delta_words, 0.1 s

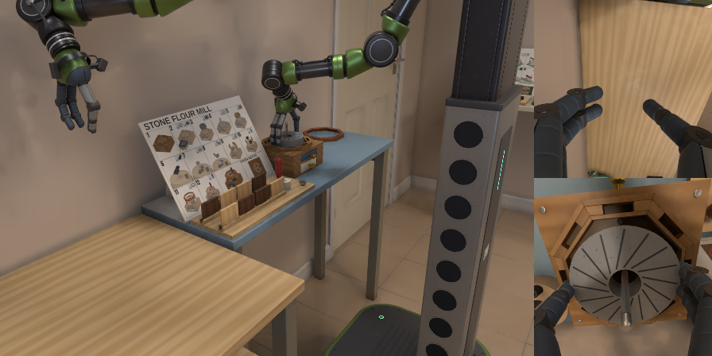R 55 452 1494, 0 100 0, -61 0 -79, 111, tips 0 -63 145, 12 65 147, -12 65 147. L -404 233 909, 0 100 0, 79 0 -61, 46, tips 0 32 146, 12 -31 146, -12 -31 146. Base. Camera 1387, -1 38 92, 100 3 0

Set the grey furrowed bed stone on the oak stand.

R right 1 near 1 cw 1 close 15t500532501i500472502m500472502 L left 1 down 14 away 31 tipaway 1 cw 7 tipleft 2 close 1t500500500i500500500m500500500 B500500500
